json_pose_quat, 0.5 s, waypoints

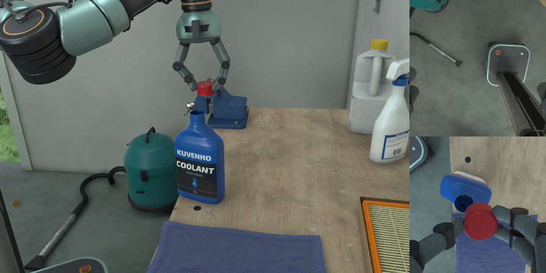R 436 -509 280, 4 -3 -100, 86 -51 5, 28, tips 0 -21 144, 12 23 146, -12 23 146. L 314 326 368, 0 0 -100, 0 -100 0, 126, tips 0 75 145, 12 -74 147, -12 -74 147. Camera 115 -1239 527, 36 83 -42, 91 -42 -4
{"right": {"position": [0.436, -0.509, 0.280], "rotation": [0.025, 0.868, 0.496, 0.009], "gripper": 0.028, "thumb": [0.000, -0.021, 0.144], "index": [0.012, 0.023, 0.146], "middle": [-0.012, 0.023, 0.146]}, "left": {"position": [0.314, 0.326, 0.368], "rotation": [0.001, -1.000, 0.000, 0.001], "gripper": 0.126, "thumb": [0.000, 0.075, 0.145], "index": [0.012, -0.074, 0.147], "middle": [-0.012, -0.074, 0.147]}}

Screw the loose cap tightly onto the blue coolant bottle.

{"right": {"position": [0.420, -0.502, 0.288], "rotation": [0.020, 0.823, 0.568, -0.013], "gripper": 0.013, "thumb": [0.000, 0.010, 0.128], "index": [0.012, -0.003, 0.136], "middle": [-0.012, -0.004, 0.136]}, "left": {"position": [0.314, 0.326, 0.367], "rotation": [0.000, -1.000, 0.000, 0.001]}}
